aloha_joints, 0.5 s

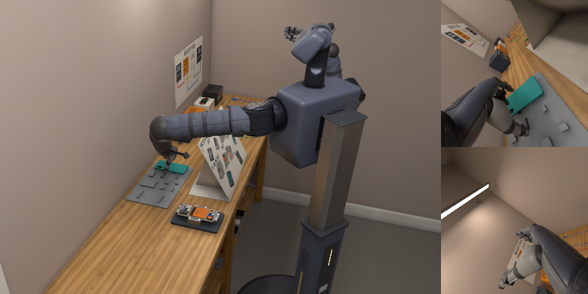R joints 34 33 18 130 48 -68 97, 528 -294 631, 63 77 11, 77 -64 5, 96, tips 15 -12 123, 21 106 124, 4 106 125, -13 107 122, -28 104 102. L joints 76 54 -119 81 -34 5 101, 589 299 67, 25 3 -97, -65 75 -15, 59, tips 15 4 124, 15 -97 126, 6 -44 74, -10 -40 66, -21 -39 60. Torso joints 828. Base. Camera -921 1058 1135, 71 -49 -50, -55 -83 4
[1.321, 0.940, -2.068, 1.408, -0.597, 0.085, 1.762, 0.62, 0.015, 0.004, 0.124, 0.015, -0.097, 0.126, 0.006, -0.044, 0.074, -0.010, -0.040, 0.066, -0.021, -0.039, 0.060, 0.597, 0.585, 0.318, 2.264, 0.831, -1.192, 1.699, 1.00, 0.015, -0.012, 0.123, 0.021, 0.106, 0.124, 0.004, 0.106, 0.125, -0.013, 0.107, 0.122, -0.028, 0.104, 0.102, 0.828, 0.000, 0.000, 0.000]

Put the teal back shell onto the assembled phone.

[1.463, 0.650, -2.359, 1.220, -0.525, 0.063, 1.902, 0.62, 0.015, 0.004, 0.125, 0.015, -0.097, 0.126, 0.006, -0.044, 0.074, -0.010, -0.040, 0.066, -0.022, -0.039, 0.060, 0.598, 0.584, 0.317, 2.266, 0.831, -1.193, 1.700, 1.00, 0.015, -0.012, 0.123, 0.021, 0.106, 0.124, 0.004, 0.106, 0.125, -0.013, 0.107, 0.122, -0.028, 0.104, 0.102, 0.828, 0.000, 0.000, 0.000]
